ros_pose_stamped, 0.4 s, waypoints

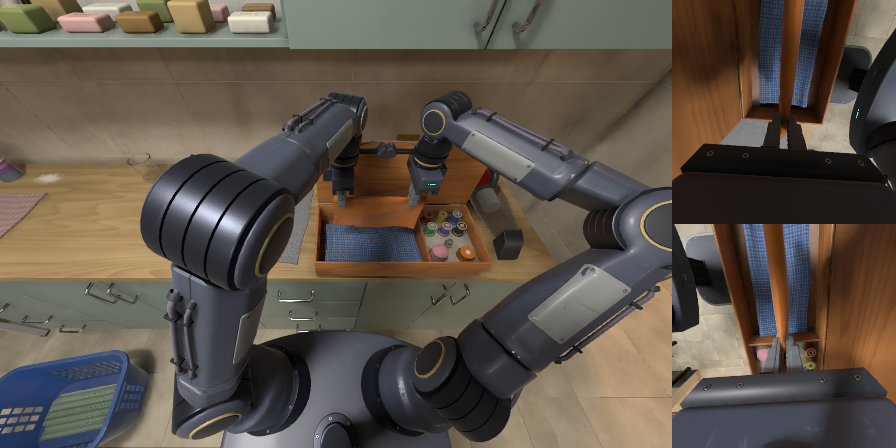R 453 -200 221, 0 0 -100, 100 0 0, 6. L 453 -16 222, 0 0 -100, -100 0 0, 9. Base. Head 0 53. Camera 47 -1 651, 61 0 -80, 0 -100 0
right_pose: {position: {x: 0.4533, y: -0.2004, z: 0.2212}, orientation: {x: -0.706, y: -0.708, z: 0.000, w: 0.001}}
right_gripper: {position: 0.0064}
left_pose: {position: {x: 0.4530, y: -0.0156, z: 0.2217}, orientation: {x: -0.707, y: 0.707, z: 0.001, w: 0.001}}
left_gripper: {position: 0.0087}
base: {forward: 0.0000, left: 0.0000, turn_left: 0.000}
head: {pan: 0.001, tilt: 0.919}

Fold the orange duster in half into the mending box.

right_pose: {position: {x: 0.4533, y: -0.2005, z: 0.2212}, orientation: {x: -0.706, y: -0.708, z: 0.000, w: 0.001}}
right_gripper: {position: 0.0073}
left_pose: {position: {x: 0.4530, y: -0.0156, z: 0.2217}, orientation: {x: -0.707, y: 0.707, z: 0.001, w: 0.000}}
left_gripper: {position: 0.0076}
base: {forward: -0.0001, left: -0.0001, turn_left: 0.000}
